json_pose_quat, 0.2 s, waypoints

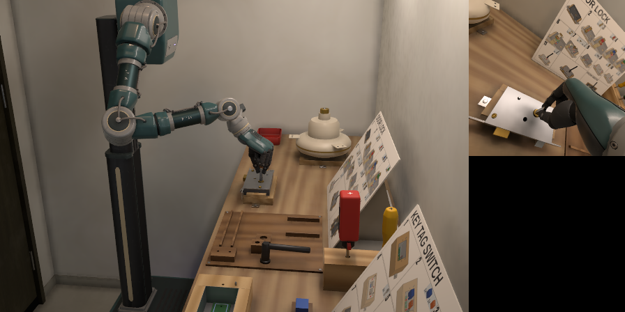R 443 -239 83, -1 4 -100, 99 -11 -2, 0, tips 17 38 124, 16 56 126, 6 45 63, -10 43 56, -22 42 51. Base. Camera 606 -1760 693, -15 93 -35, 99 15 -2
{"arm": {"position": [0.443, -0.239, 0.083], "rotation": [0.020, -0.746, -0.665, -0.009], "gripper": 0.000, "thumb": [0.017, 0.038, 0.124], "index": [0.016, 0.056, 0.126], "middle": [0.006, 0.045, 0.063], "ring": [-0.010, 0.043, 0.056], "little": [-0.022, 0.042, 0.051]}, "base": [0.000, 0.000, 0.000]}

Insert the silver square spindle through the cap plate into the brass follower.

{"arm": {"position": [0.443, -0.240, 0.076], "thumb": [0.020, 0.052, 0.119], "index": [0.019, 0.041, 0.121], "middle": [0.006, 0.044, 0.064], "little": [-0.021, 0.042, 0.051]}}
